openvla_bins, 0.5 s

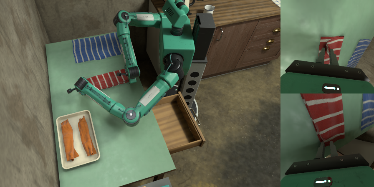R -79 -117 1708, -17 9 98, -22 -97 5, 19. L -394 -38 1639, -16 9 98, -23 -97 5, 16. Base. Camera 2139, 2 -60 -80

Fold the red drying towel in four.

129 128 126 128 128 128 43 128 129 126 128 128 128 38 128 128 128
